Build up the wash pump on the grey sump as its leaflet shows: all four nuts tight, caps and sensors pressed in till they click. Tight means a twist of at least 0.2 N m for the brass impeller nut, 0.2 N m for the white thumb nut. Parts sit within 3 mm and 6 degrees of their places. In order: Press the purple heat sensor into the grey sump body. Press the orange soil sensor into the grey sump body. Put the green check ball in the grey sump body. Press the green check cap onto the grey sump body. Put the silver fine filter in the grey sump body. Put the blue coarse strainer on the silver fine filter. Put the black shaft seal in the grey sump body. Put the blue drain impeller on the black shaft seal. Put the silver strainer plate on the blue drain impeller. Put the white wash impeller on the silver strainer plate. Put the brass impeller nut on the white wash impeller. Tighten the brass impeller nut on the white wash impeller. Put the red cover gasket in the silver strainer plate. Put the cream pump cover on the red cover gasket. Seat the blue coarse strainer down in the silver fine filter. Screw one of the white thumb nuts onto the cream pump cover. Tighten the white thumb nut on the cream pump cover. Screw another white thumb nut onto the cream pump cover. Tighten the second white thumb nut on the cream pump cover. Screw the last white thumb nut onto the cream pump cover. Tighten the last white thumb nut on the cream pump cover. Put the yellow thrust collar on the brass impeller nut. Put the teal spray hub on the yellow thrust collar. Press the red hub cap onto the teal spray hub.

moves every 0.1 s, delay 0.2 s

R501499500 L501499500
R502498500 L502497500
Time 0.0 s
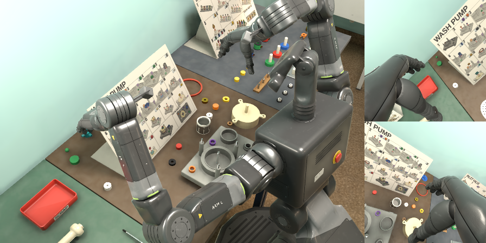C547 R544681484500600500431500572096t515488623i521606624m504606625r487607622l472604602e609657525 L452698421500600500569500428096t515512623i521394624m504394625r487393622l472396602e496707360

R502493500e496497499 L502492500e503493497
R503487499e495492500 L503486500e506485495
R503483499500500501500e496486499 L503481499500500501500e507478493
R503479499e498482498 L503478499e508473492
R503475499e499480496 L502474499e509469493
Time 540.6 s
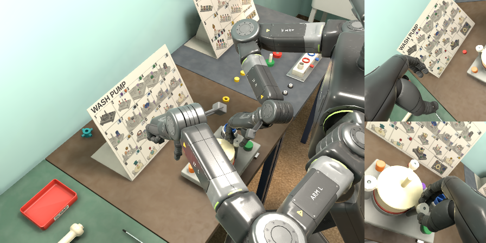C547 R550746460500600499430500572017t513530623i524560625m507564626r490540559l479540553e557683518 L495697414500600500550500413062t515492624i524415625m507415625r490459566l478461560e542656323

R503499501t506510498m499490496r499501499l500501499
hold
Rt505508498m499491497
Rt502503500i499499500m500496499r501500500
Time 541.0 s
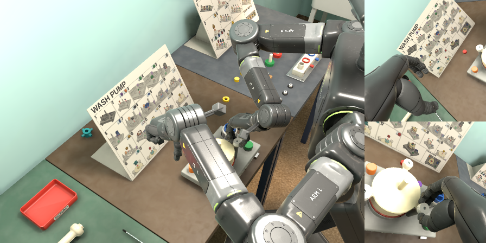C547 R549746460500600500436500577017t513530624i524560625m506564626r490541557l478541552e556682516 L495697414500600500550500414062t515492624i524415625m507415625r490459566l478461560e542656323

Rt500499500i500501500m501500500l500499501
R503499501500485500500i500501500m500501500
R502499501500465500500t500498500i500501500m500502500
R502499501500452500500t500498500i500501500m500502500e505466526
R501499501500449500500t500495500i500504500m500505500r500499501e513475536
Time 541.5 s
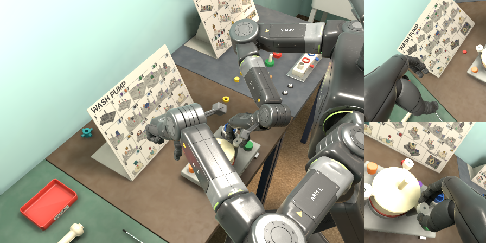C547 R550746460500600500426500568021t513529624i524563625m507566626r491541557l478540552e556678519 L495697414500600500550500413062t515492624i524415625m507415625r490459566l478461560e542656323

R501499501499448500500t501494500i500509499m500506499r499500503l500500503
R501499501499448500500t502496500i499508500r499499503
R501499501499447500500e525468537
R501499500499450500500m500501500r500499505l500500502
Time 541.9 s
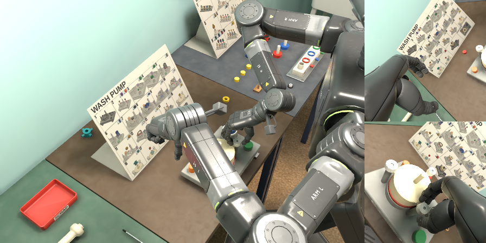C547 R550746460500600500400500502032t513523624i524569625m507571626r490541559l478540554e563667534 L496697414500600500550500413062t515492624i524415625m507415625r490459566l478461560e542656323

R501498501499464501500e516474518
R501498501499483501500r500500504l501500502
R500499500t501499501
Rr500500502l500500502
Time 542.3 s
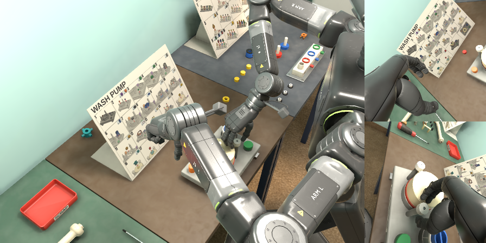C547 R550746460500600500416500446035t514522624i523572625m507572625r490540564l478540557e569657542 L496697414500600500550500414062t515492624i524415625m507415625r490459566l478461560e542656323

hold
Rt500502500i500499500m500498500l500499502
R501499501500500500500t500506500i500495500m500495500l501499501
hold
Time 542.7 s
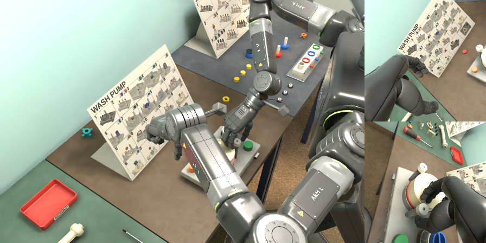C547 R550746460500600500416500446036t515521625i523572625m507572625r490540566l478540559e569657542 L495697413500600500550500414062t515492624i524415625m507415625r490459566l478461560e542656323

Rt500505500i500495500m500495500
Rt500505500i500495500m500495500
Rt500500499i500495500m500495500
Ri500495500m500495500
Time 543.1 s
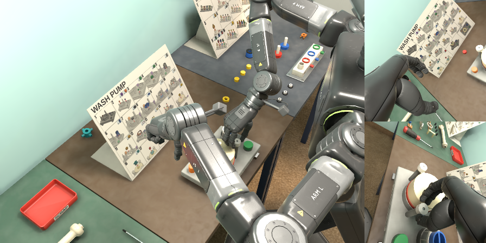C547 R550746460500600500416500445025t515527625i523567625m507566625r490540566l479539560e569657542 L496697414500600500550500413062t515492624i524415625m507415625r490459566l478461560e542656323

Ri500495500m500497500
Ri500495500m499500500
Rt500503500i500499500m499498499
Rt501514497i499495498m499492497r500501498l500500498
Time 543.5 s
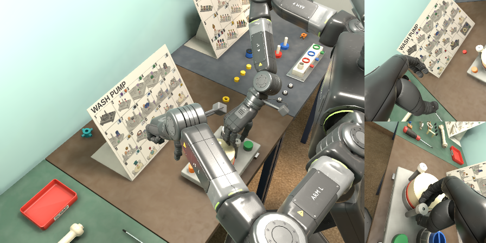C547 R550746460500600500416500445021t515526624i524561626m507563626r490540566l479539560e569657542 L495697414500600500550500413062t515492624i524415625m507415625r490459566l478461560e542656323

Rt502519495i498492497m500490496r500500497
Rt501518494i498491496r500500497l501500497
Rt501519494m500490496r500500497
Rr500500497l501501497
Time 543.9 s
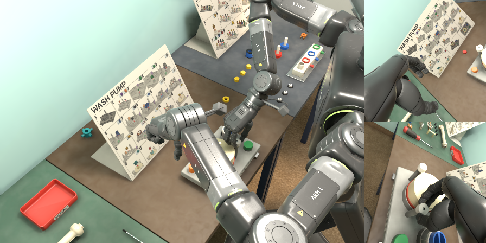C547 R550746460500600500416500445017t516529624i523560625m506561625r490540564l479539557e569657542 L496697414500600500550500413062t515492624i524415625m507415625r490459566l478461560e542656323

Ri499491497r500500497
R502498501r500500497l500500498
Rr500500497l500500498
hold
Rt501520494i498490497m499489495r500501498l500501498
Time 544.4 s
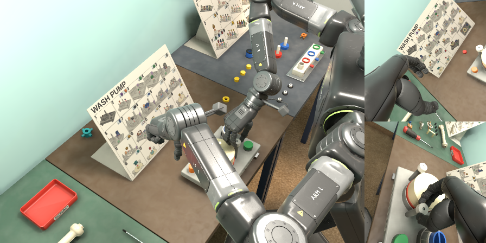C547 R550746460500600500416500446017t516529624i524560625m506561625r490540560l479540554e569657542 L495697414500600500550500413062t515492624i524415625m507415625r490459566l478461560e542656323

Rt501520493
R501499501500502500500t501521493i498489496m499488495r500501498
R501499502500507500500r499501499l500501499
R501498502500512500500t502521493
R501499502500515500500t502523492i498488496m500487494r500501499
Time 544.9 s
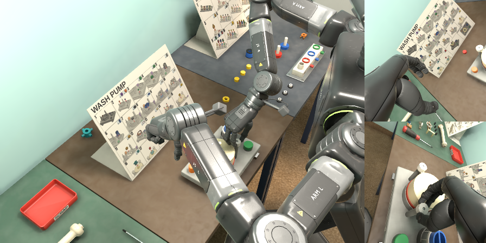C547 R550746460500600500414500449017t515529624i524560625m506561625r490541557l479541551e569658542 L496697414500600500550500413062t515492624i524415625m507415625r490459566l478461560e542656323

R501499502500514500500t503526490i497487495m500486493r500502499
Rt505526490m500485493
hold
hold
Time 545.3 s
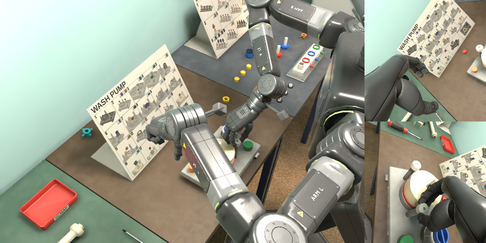C547 R550746460500600499407500463016t513530623i524560625m507562626r490543556l478542551e568662541 L496697413500600500550500414062t515492624i524415625m507415625r490459566l478461560e542656323

R501499503500506500500e496499494
R501499503500512500500
R501499503501516500500
R501499504501515500500t508525490m498483492
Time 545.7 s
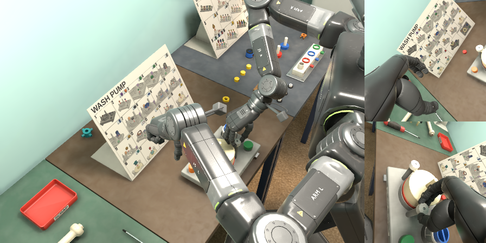C547 R550746460500600499405500470016t512530623i524560625m508562626r490543556l478542551e567663539 L496697413500600500550500413062t515492624i524415625m507415625r490459566l478461560e542655323

R501499504501510500500
Rt510525491
hold
Rt511526491
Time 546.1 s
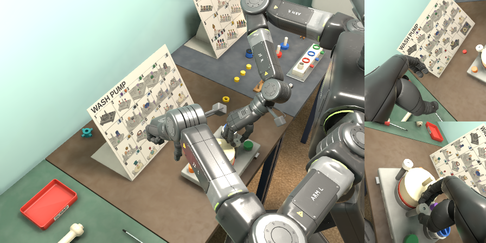C547 R550746460500600500401500483016t512530623i524560625m508563626r490543556l478542551e565666537 L495697413500600500550500414062t515492624i524415625m507415625r490459566l478461560e541655323

R501499504500502500500
R501499504500507500500
R501499504500512500500
R501499503501515500500
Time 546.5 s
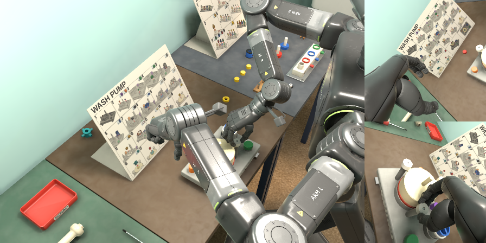C547 R550746460500600499401499486017t513530624i524560625m508562626r490543556l478542551e565667537 L496697414500600500550500413062t515492624i524415625m507415625r490459566l478461560e541655323

R502499503501515500500e491506487
R502499503501511500500t511526490i497486495
hold
hold
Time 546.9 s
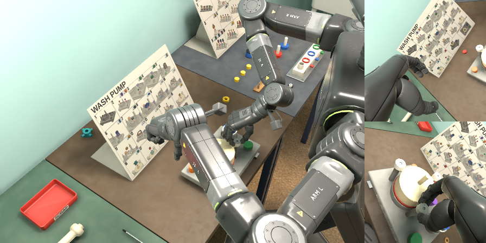C547 R550746460499600500400499503017t513530624i524560625m508563626r490543556l478542551e562669533 L495697413500600500550500414062t515492624i524415625m507415625r490459566l478461560e541656323

hold
R502499503500507499500
R502499503500513499500
R502499503500516500500t512526489i497486494m498482491
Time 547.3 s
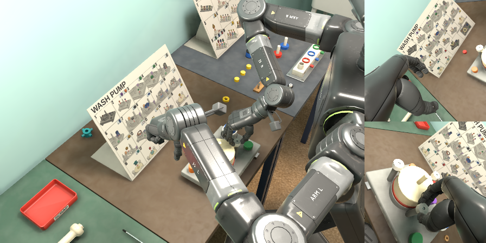C547 R550746460500600500400500507017t513530624i524560625m508563626r490543556l478542551e562670532 L495697414500600500550500413062t515492624i524415625m507415625r490459566l478461560e541656323

R503499503501515500500
R503499503501510500500
hold
hold
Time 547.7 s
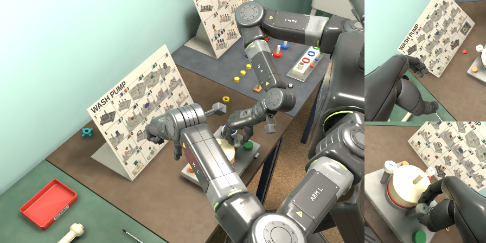C547 R550746460500600500403500524017t513530624i524560625m509563626r490543556l478542551e560674529 L495697413500600500550500413062t515492624i524415625m507415625r490459566l478461560e541656323

R503499503500507499500t514526490
R503499503500513499500
R503499503500516500500e495508488
R503499502500515500500
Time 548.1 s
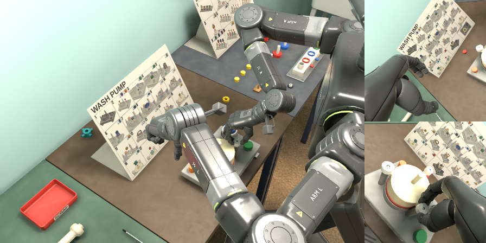C547 R550746461500600499405500532017t514530624i524560625m509562626r490543556l478542551e560676527 L495697414500600500550500413062t515492624i524415625m507415625r490459566l478461560e541656323

R503499502501510500500
R503499503501506499500
R504499503i497487495m496481490
hold
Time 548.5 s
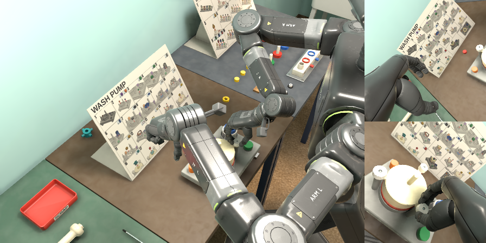C547 R550746460500600500410500544016t519530624i524559625m509563626r490543556l478542551e559678524 L495697413500600500550500414062t515492624i524415625m507415625r490459566l478461560e542656323

Rt507526490m498482491
R504499503500506500500t504523490m501486493
R504499503500512500500t497518493i497486495m501485493
R505499503501516499500t494516494m500484492
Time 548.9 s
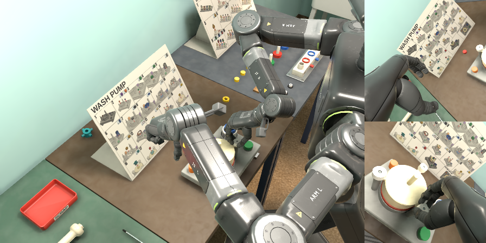C547 R549746460499600499412500547009t528536622i524559625m505561625r490543556l478542551e558679524 L495697413500600500550500414062t515492624i524415625m507415625r490459566l478461560e541656323

R505499503501515499500
R506499504501510499500t494517493i498488495
R506499504
Rt494518493i498490496
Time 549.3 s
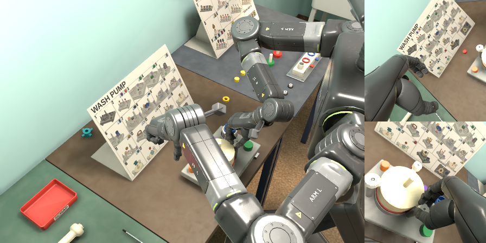C547 R549746460499600499421500562010t524535623i524557625m504561625r490543556l478542551e558683521 L495697413500600500550500414062t515492624i524415625m507415625r490459566l478461560e541656323

hold
Rt495514495i498493497m501487494
R505499503t498505499i499498499m501495498
R505499503500498499500t500499500i500501500m499500500
R504499502500482500500t500499500m499501500e501485509
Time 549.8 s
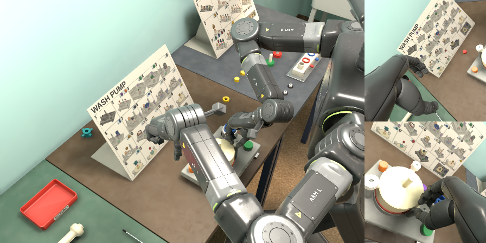C547 R549746460500600500422500562011t524534623i524558625m505562625r490543556l478542551e558683520 L495697413500600500550500413062t515492624i524415625m507415625r490459566l478461560e541656323

R503500502500464500500t499498500i500501500e504470521
R503500502501453500500t499497500i500501499m500501499
R502499502500449500500t497493500i500506499m500505499r500499501l500499501
R502499501500449500500t493489501i500511500m501508500r500499502l501498503e520464537
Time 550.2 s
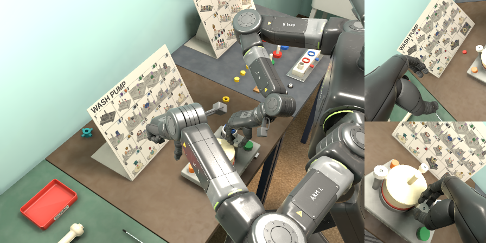C547 R550746460500600500404500526016t525532623i525562625m504564625r490543556l478542551e560674528 L496697414500600500550500413062t515492624i524415625m507415625r490459566l478461560e541655323

R501499501500453500500t492490501i499511500m502507500r500498506l500498505
R501498500500469500500t494495501i499506500r500499504l500499503
R501499500499486500500i499501500m501501500l500500502
R501499500499496500500t498501500r500498503l501500502
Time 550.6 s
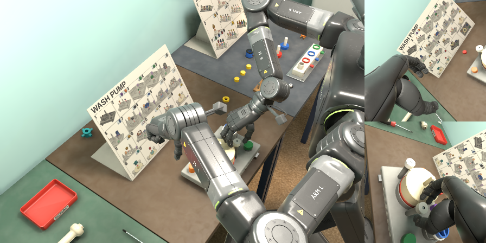C547 R550746461500600501406500467036t517521624i524573625m506572625r490541561l478539555e567662540 L496697414500600500550500413062t515492624i524415625m507415625r490459566l478461560e542655323

hold
Rr500499503
Rt499502500i500498500m501498500r500501503l500500503
Rt499504500i500496500m501496500
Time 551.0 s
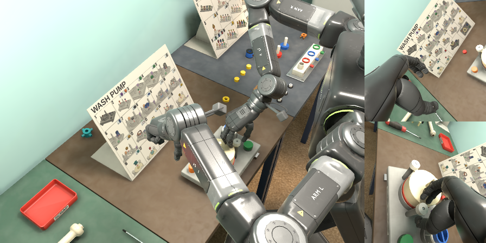C547 R550746460500600500407500464035t516522624i524572625m506572625r490539564l479539557e567662541 L495697413500600500550500414062t515492624i524415625m507415625r490459566l478461560e542656323

Rm500496500
Rt500503500i500496500m500496500
Rt500503500i500496500m500496500
Ri500496500m500496500
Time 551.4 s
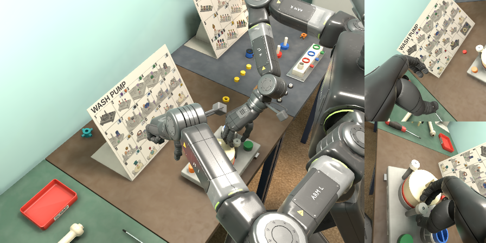C547 R550746461500600500407500464027t515526624i524568625m506567625r490540566l479539560e568662541 L496697414500600500550500413062t515492624i524415625m507415625r490459566l478461560e542655323

Rt500503500i500496500m500496500
Rt500503500i500496500m500496500
Rt500498500i500496500m500500501
Rt500498500i500496500m500501500
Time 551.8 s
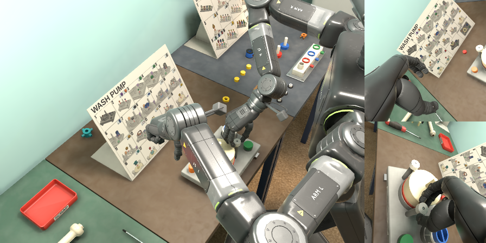C547 R550746461500600500407500464021t515528624i524563625m507563626r490540566l479539560e568662541 L496697414500600500550500413062t515492624i524415625m507415625r490459566l478461560e542655323

Rt501510498i499497499m500495498r500500499l500500499
Rt502520495i498493497m499490496r500500497l501500497
Rt501514497i499495498m499493498
R502499501500501500500t501517495i499492497m499492497r500500497l501501497
R501499501500506500500t502519494i498491497m500491496r500500497l501500498
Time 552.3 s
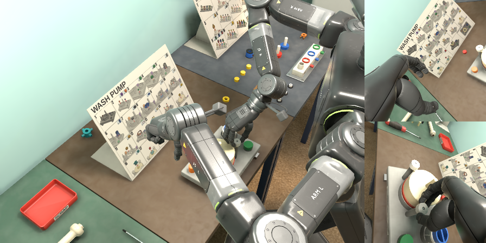C547 R550746460500600500407500464018t515529624i524562625m506562625r490540564l479539557e568662541 L496697414500600500550500414062t515492624i524415625m507415625r490459566l478461560e542655323

R501499501500511500500m500490496r500500497l500500498
R501499501500514500500t502519494i498490497m500489496r500500497l500500498e493509490
R501499501500514500500t503521493i498489496m500488495r500500497l500500498
R501499502500510500500t504524492i498488496m499487494l500501498
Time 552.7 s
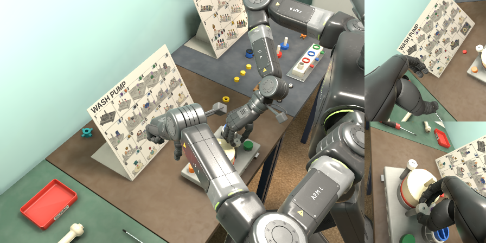C547 R550746460500600500403500476017t513530624i523562625m506562625r490540560l479540555e566664539 L496697413500600500550500414062t515492624i524415625m507415625r490459566l478461560e542656323

Rt506527490i498487496m499485493r500501498l500501498
Rt507528489i498487495m499484493l500501498
Rr499501498
R501499502500501500500r499501499l500501499
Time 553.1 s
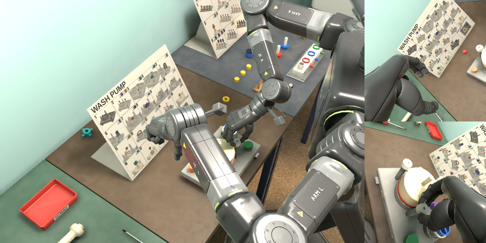C547 R550746460500600500401500484016t512530624i524560625m507563625r491541558l479541552e565666537 L496697413500600500550500414062t515492624i524415625m507415625r490459566l478461560e542656323

R501499502500506500500
R501499502500511500500
R501499503500515500500t508527489r500502499
R501499503501515500500e492507487
R502499503501510500500
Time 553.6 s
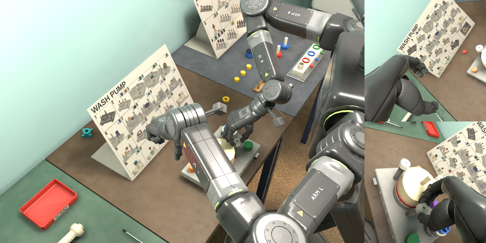C547 R550746460500600499400500494016t511531624i524560625m507563626r490541557l478542551e564669535 L496697413500600500550500413062t515492624i524415625m507415625r490459566l478461560e542656323

Rt511527489m498483491
hold
hold
R501499503500506500500
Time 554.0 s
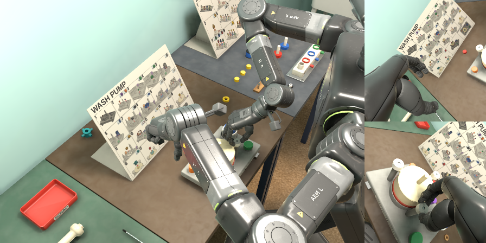C547 R550746460500600500400500505016t511531623i525560625m507563625r490543556l478542551e562670533 L495697413500600500550500414062t515492624i524415625m507415625r490459566l478461560e541656323

R502499503500512500500t512527489i496487495m498483492
R502499503500516500500
R502499503501515500500
R502499503501510500500t515527489
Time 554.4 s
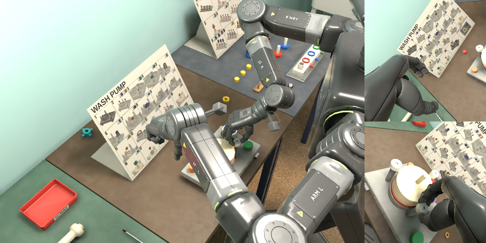C547 R550746460500600499401500514015t510532623i525561625m507563625r490543556l478542551e561673531 L496697413500600500550500413062t515492624i524415625m507415625r490459566l478461560e541656323

hold
hold
R502499503t514521493i497490497m499487494
R502498502t505507498i499496499m500495498
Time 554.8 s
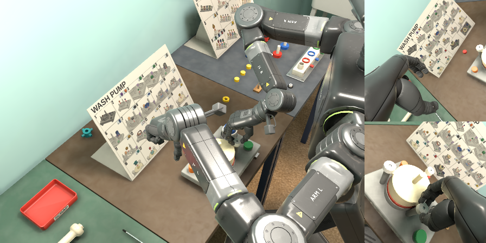C547 R550746460499600500403500524015t509532623i524560625m506563625r490543556l478542551e560675529 L495697413500600500550500414062t515492624i524415625m507415625r490459566l478461560e541656323

R502493502500502499500t500499500i500501500m500501500
R502488504m500501500e499489499
R501483510500501500500t500498500i499501500m500501500e503485508
R501484519t500497500i500501500m500502500e510484519
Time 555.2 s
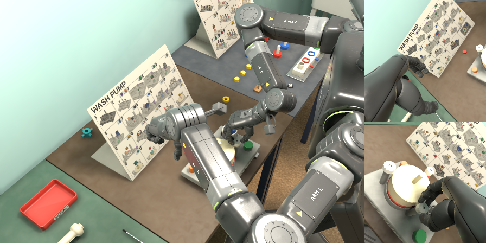C547 R550744461500600500403500525019t509530623i525563625m507565626r490543556l478542551e560673529 L495697414500600500550500413062t515492624i524415625m507415625r490459566l478461560e541656323

R501493534t502492501i500508500m500507500r500499502l500500502e522488535
R501502544t504493501r500498506l500499503e530488543
R501505532500499500500t505495501i499506500r500499504l501497504e523493531
R501501513l501498505e510497513
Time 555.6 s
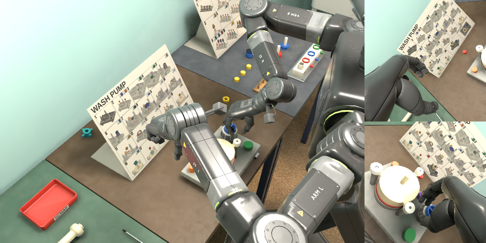C547 R550740471500600500403500526027t510526624i525567625m506569625r490542557l478542552e568668542 L496697413500600500550500413062t515492624i524415625m507415625r490459566l478461560e542656323

R500499501r500498504l500500503
Rl500500503
Rt501500500
Rr500500502l501499502
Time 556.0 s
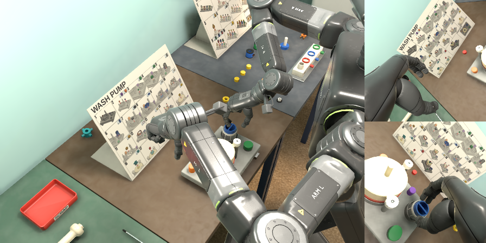C547 R550741476500600500403500525034t514522624i524571625m506571625r490540563l478540557e571667545 L496697414500600500550500414062t515492624i524415625m507415625r490459566l478461560e542656323

Rt501499500i500502501m500499499
Rt500492501i499511502m499491494
Rt500480502i496523502m499476477
Rt500471500i494527499m499476463r500501500
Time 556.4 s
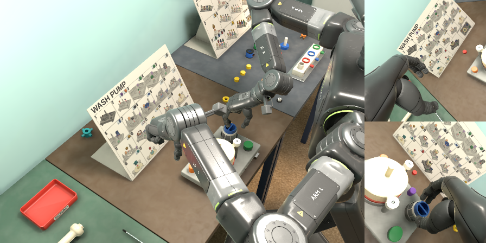C547 R550741476500600500403500525035t515522624i524572626m506570625r490539565l479539559e571667545 L496697414500600500550500414062t515492624i524415625m507415625r490459566l478461560e542656323

Rt500474497i494522496m502485463
Ri495512496m502496474r500501501
Ri497505498m500499488
Rm500499494
